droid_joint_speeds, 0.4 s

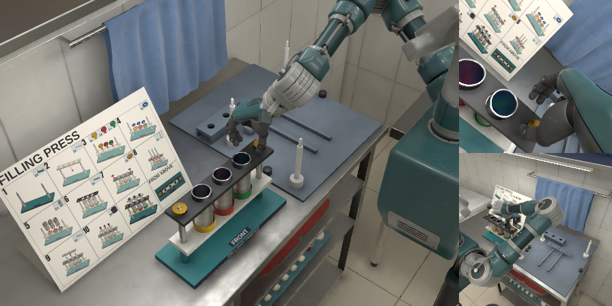R joints 121 18 -108 120 73 -71 98, 452 81 203, 0 0 -100, 99 16 0, 43, tips 19 16 125, 24 73 126, 7 74 125, -10 40 66, -21 39 60. Torso joints 638. Base. Camera -121 808 1036, 48 -55 -68, -76 -65 -1

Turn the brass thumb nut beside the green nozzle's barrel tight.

[0.00, 0.06, -0.06, -0.08, -0.01, 0.08, -0.12, 0.68, -0.005, 0.008, -0.001, 0.000, 0.000, 0.000, 0.000, 0.000, 0.000, 0.000, 0.000, 0.000, 0.000, 0.000, 0.000, 0.001, 0.000, 0.001, 0.001]
